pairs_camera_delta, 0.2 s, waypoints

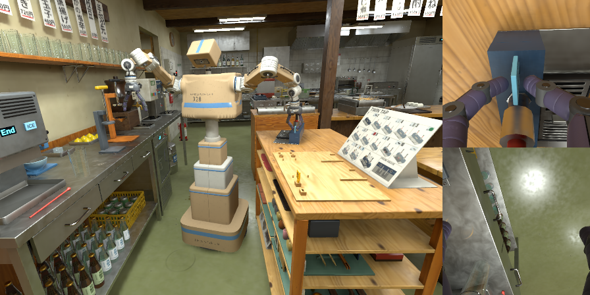R -496 -223 1295, 4 95 30, 95 6 -30, 126, tips 0 -74 146, 0 74 147. L 483 -133 1470, 16 89 43, -91 -4 42, 14, tips 0 15 146, 0 -15 147. Base. Camera 1296, -4 -95 -30

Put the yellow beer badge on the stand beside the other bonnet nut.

R: position x=+0 y=+0 z=+0 rotation rx=+0.1 ry=+0.0 rz=+0.0 thumb thumb_x=+0 thumb_y=+0 thumb_z=+0 index index_x=+0 index_y=+0 index_z=+0 | L: position x=+0 y=+0 z=+0 grip=+3 thumb thumb_x=+0 thumb_y=+3 thumb_z=+0 index index_x=+0 index_y=-1 index_z=+0 | base forward=+0 left=+0 turn_left=+0.0
